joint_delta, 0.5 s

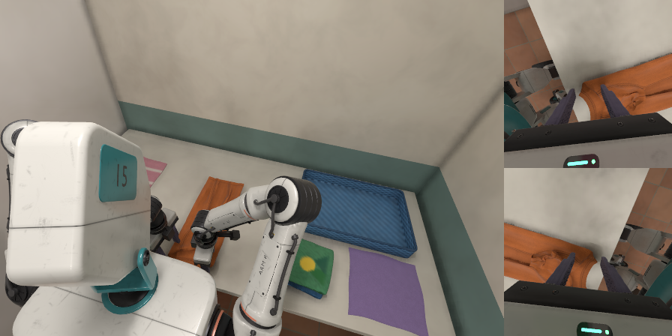R joints 143 7 -131 130 -60 38 172, 303 -50 49, 9 5 -99, -99 -14 -9, 63. L joints 142 18 -133 136 -68 42 173, 302 94 50, 9 -5 -99, 99 -14 9, 63. Torso joints 241. Base. Camera -67 -245 887, 71 14 -69, 25 -96 7

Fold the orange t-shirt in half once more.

R454474472480465469482500 L451475473481455470487500 B500500500
